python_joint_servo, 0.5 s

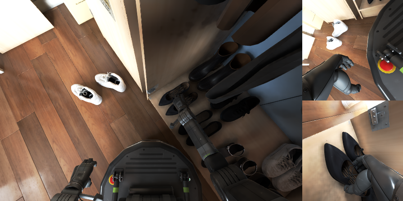R joints 26 8 -22 65 -30 -25 0, 491 -203 26, 19 -48 -86, 81 57 -14, 57, tips 15 7 124, 22 80 125, 4 78 126, -12 75 122, -27 89 109. L joints -40 12 4 122 -1 -34 8, 112 288 169, -33 12 -94, -94 1 33, 63, tips 15 -8 124, 21 -86 125, 4 -86 125, -13 -86 122, -27 -88 110. Torso joints 7. Base. Head 0 46. Camera 312 0 871, 23 0 -97, 0 -100 0
right.servo_j([0.453, 0.132, -0.382, 1.134, -0.516, -0.437, 0.005])
right.gripper.move(0.057)
right.move_thumb(0.015, 0.007, 0.124)
right.move_index(0.022, 0.080, 0.125)
right.move_middle(0.004, 0.078, 0.126)
right.move_ring(-0.012, 0.075, 0.122)
right.move_little(-0.027, 0.089, 0.109)
left.servo_j([-0.703, 0.209, 0.068, 2.123, -0.023, -0.597, 0.145])
left.gripper.move(0.063)
left.move_thumb(0.015, -0.008, 0.124)
left.move_index(0.021, -0.086, 0.125)
left.move_middle(0.004, -0.086, 0.125)
left.move_ring(-0.013, -0.086, 0.122)
left.move_little(-0.027, -0.088, 0.110)
torso.move(0.007)
base.move(0.000, 0.000, 0.000)
head.move(-0.002, 0.804)

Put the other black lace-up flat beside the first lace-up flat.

right.servo_j([0.409, 0.169, -0.413, 1.293, -0.444, -0.542, -0.044])
right.gripper.move(0.056)
right.move_thumb(0.014, 0.012, 0.124)
right.move_index(0.021, 0.082, 0.125)
right.move_middle(0.004, 0.083, 0.125)
right.move_ring(-0.012, 0.083, 0.122)
right.move_little(-0.027, 0.088, 0.110)
left.move_middle(0.004, -0.085, 0.125)
left.move_little(-0.028, -0.090, 0.109)
